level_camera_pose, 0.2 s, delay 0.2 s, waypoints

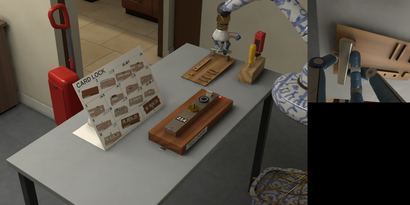R 353 1088 2054, -2 100 -3, -81 -3 -58, 50, tips 0 -42 148, -21 -8 130, 26 -22 120. Base. Camera 1151, 0 56 83, 100 0 0
R588772763498600497419497442050t500500500i500500500m500500500 B500500500

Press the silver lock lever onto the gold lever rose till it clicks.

R589774764495600494419492442035t498516497i491482479m497507508
